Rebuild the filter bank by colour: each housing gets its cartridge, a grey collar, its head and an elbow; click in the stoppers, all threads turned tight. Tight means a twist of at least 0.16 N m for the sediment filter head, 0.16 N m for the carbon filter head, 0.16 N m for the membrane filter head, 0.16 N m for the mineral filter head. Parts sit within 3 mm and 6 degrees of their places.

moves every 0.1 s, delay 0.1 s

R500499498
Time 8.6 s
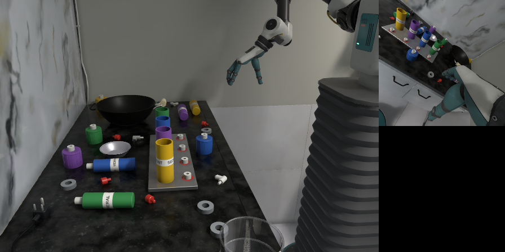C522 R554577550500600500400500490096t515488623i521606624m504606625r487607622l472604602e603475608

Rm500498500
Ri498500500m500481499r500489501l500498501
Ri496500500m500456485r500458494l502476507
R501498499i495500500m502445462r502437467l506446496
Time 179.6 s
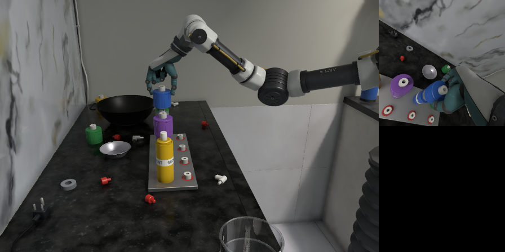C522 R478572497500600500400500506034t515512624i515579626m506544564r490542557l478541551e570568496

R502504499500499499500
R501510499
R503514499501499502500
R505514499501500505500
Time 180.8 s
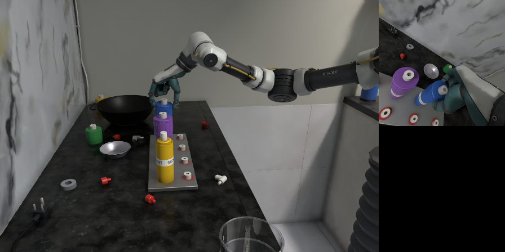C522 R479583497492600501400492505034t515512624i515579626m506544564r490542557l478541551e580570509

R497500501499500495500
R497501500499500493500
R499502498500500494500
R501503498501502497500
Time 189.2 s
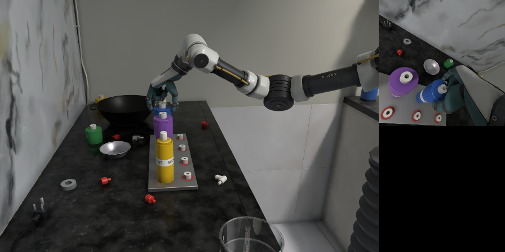C522 R479587497500600500401500513037t515512624i515586625m506543574r490540566l479539560e575574500

Rt501513498i501488499m500500497r500500497
Rt501516498i501486499m500500497r500500497l501500497
Rm500500497r500500497
R502498499500504500500m500500497r500500497l501501498
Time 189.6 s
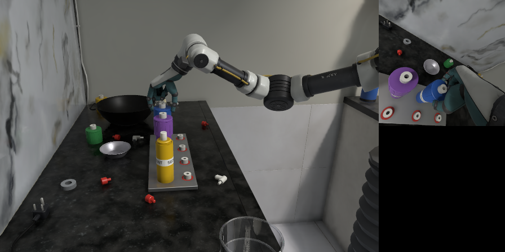C522 R479587497500600500401500513033t515514624i515581625m506543571r490540562l479539557e575574500

R502498499500511500500m500500497r500500497l500500498
R502498499500520500500i501486498m500500497l500500498
R501498499500526500500m500500497r500501497l500500498
R501498500500530500500
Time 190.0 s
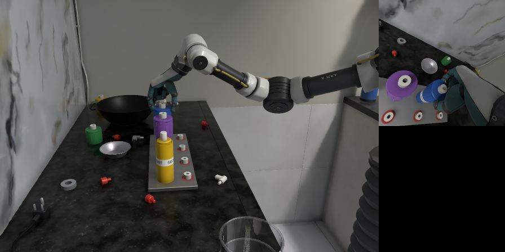C522 R479587497500600500404500527033t513514624i516581626m506543567r490540559l479540554e574576497

R502498500500531500500t504515498m500501498l500501498
R502498500501527500500
R502498500501519500500t508516498m500501498r500501499l500501499
R502498500500495500500
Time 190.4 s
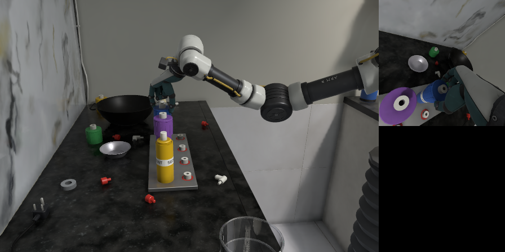C522 R478587497500600499421500561033t510514624i517580625m506544564r490541557l478541551e569578485

hold
Rt509515498r499502499l500501500
Rt505516498i500487499
hold
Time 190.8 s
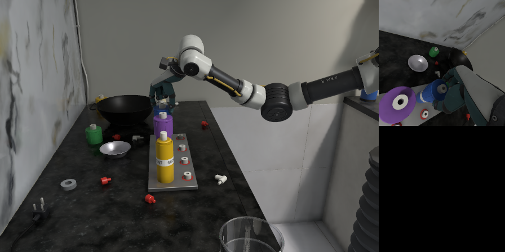C522 R479587497500600499418500558034t515514624i516580625m506545563r490542556l478542551e569578486

Rt503510499i500492499
R501497499t501502500i500498500r500499500
Rt501498500i501501500
R502496499t501496500i501503500
R502494499t501493500i500506500m500500501r500500501l500499501
